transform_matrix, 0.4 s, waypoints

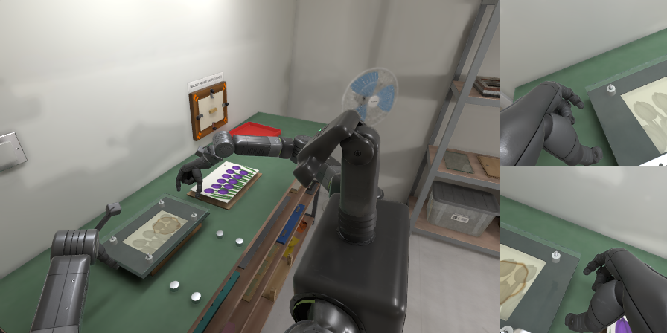R 618 -170 82, -1 37 -93, 100 1 0, 46, tips 15 5 124, 15 88 125, 6 44 74, -10 40 66, -22 39 60. L 613 179 81, 1 -37 -93, -100 -1 0, 46, tips 15 -5 125, 15 -88 126, 6 -44 74, -10 -40 66, -21 -39 60. Base. Camera 45 434 652, 41 -77 -50, -88 -47 1
right matrix: -0.007 1.000 -0.006 0.618 0.927 0.009 0.374 -0.170 0.374 -0.003 -0.927 0.082; gripper: 0.046; thumb: 0.015 0.005 0.124; index: 0.015 0.088 0.125; middle: 0.006 0.044 0.074; ring: -0.010 0.040 0.066; little: -0.022 0.039 0.060
left matrix: 0.012 -1.000 0.007 0.613 -0.929 -0.013 -0.371 0.179 0.371 -0.002 -0.929 0.081; gripper: 0.046; thumb: 0.015 -0.005 0.125; index: 0.015 -0.088 0.126; middle: 0.006 -0.044 0.074; ring: -0.010 -0.040 0.066; little: -0.021 -0.039 0.060
base: 0.000 0.000 0.000

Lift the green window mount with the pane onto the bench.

right matrix: -0.015 1.000 -0.011 0.618 0.927 0.018 0.374 -0.155 0.374 -0.004 -0.927 0.042; thumb: 0.015 0.006 0.125; index: 0.015 0.088 0.126; little: -0.021 0.040 0.060
left matrix: 0.012 -1.000 0.005 0.613 -0.926 -0.013 -0.378 0.165 0.378 0.000 -0.926 0.042; gripper: 0.045; thumb: 0.015 -0.005 0.124; ring: -0.010 -0.040 0.065
